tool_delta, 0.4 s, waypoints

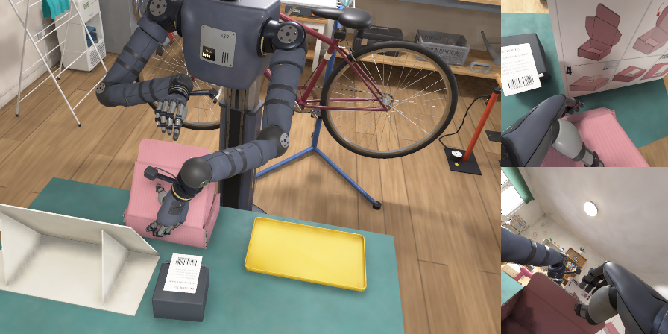R -157 696 1020, -4 58 -81, 0 -81 -58, 26, tips 15 26 124, 21 67 125, 4 67 125, -13 68 121, -28 69 109. L -197 852 880, -48 56 68, 11 -73 68, 96, tips 15 12 123, 21 -105 125, 4 -105 126, -12 -106 122, -27 -101 104. Base. Camera 969, 4 62 79, 100 -7 0

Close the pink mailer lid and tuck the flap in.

R504501500500500498500t500500500i500501500m500501500r500500500l500500500 L500500500500500500500t500499500i500500500m500500500r500501500l499497498 B500500500
